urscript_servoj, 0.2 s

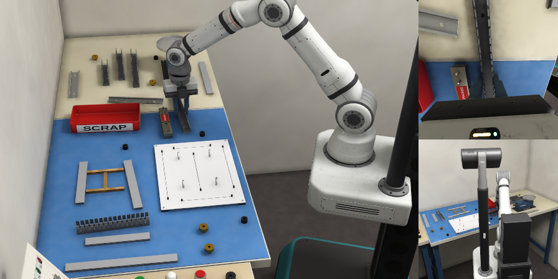R joints 6 37 92 0 52 58, 639 -59 872, -1 0 -100, -90 -44 1, 24. Torso joints 431. Base. Camera 142 1601 1959, 19 -80 -57, -97 -24 0
servoj([0.0988, 0.6458, 1.6002, -0.0070, 0.9033, 1.0205])
rq_move(200)
set_torso([0.431])
set_base([0.000, 0.000, 0.0000])

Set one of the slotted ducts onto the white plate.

servoj([0.0971, 0.5998, 1.5750, -0.0067, 0.9747, 1.0218])
rq_move(254)
